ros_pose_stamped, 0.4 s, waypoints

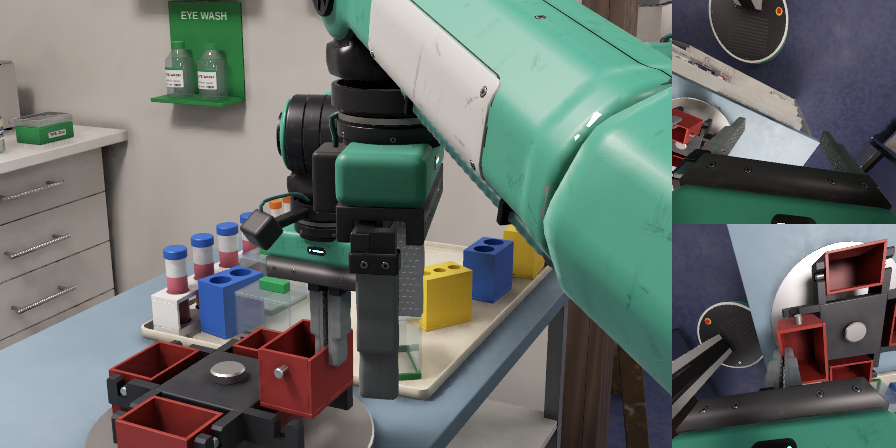R 480 45 989, 0 -1 -100, 96 -29 1, 4. L 379 328 1133, 0 0 -100, 0 100 0, 110. Base. Camera 306 843 1354, 20 -94 -28, -98 -20 -2
right_pose: {position: {x: 0.4797, y: 0.0451, z: 0.9891}, orientation: {x: 0.803, y: 0.596, z: 0.000, w: 0.004}}
right_gripper: {position: 0.0035}
left_pose: {position: {x: 0.3788, y: 0.3283, z: 1.1327}, orientation: {x: 0.000, y: -1.000, z: 0.000, w: 0.001}}
left_gripper: {position: 0.1100}
base: {forward: 0.0000, left: 0.0000, turn_left: 0.000}

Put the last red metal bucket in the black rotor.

right_pose: {position: {x: 0.4792, y: 0.0453, z: 0.9610}, orientation: {x: 0.806, y: 0.592, z: -0.001, w: 0.002}}
right_gripper: {position: 0.0000}
left_pose: {position: {x: 0.3789, y: 0.3283, z: 1.1327}, orientation: {x: 0.000, y: -1.000, z: -0.001, w: 0.000}}
base: {forward: -0.0005, left: 0.0003, turn_left: 0.000}
